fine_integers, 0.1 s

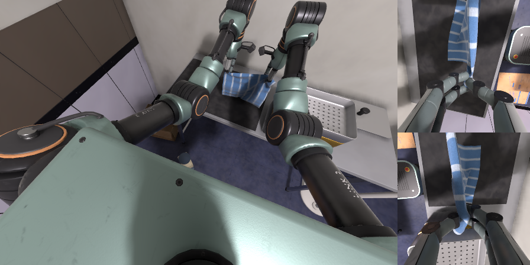R 671 -80 1007, 12 0 -99, 99 0 12, 0, tips 0 -4 145, 12 3 146, -12 4 147. L 671 99 1008, 13 0 -99, -99 0 -13, 0, tips 0 11 143, 12 1 145, -12 4 144. Base. Camera 114 24 1426, 42 17 -89, 37 -93 0
67118,-7977,100728,21624,21566,1318,0,0,-421,14480,1152,261,14579,-1151,445,14737,67115,9931,100813,-21567,21533,-1400,0,0,1140,14275,1151,105,14503,-1152,433,14395,0,0,0

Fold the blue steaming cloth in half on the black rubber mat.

67402,-7966,101166,21562,21501,1459,0,0,2233,12738,1151,-1693,13416,-1151,-1963,13373,67394,9922,101450,-21496,21462,-1523,17,0,-861,13130,1152,1889,13425,-1151,1910,13457,11,-1,1
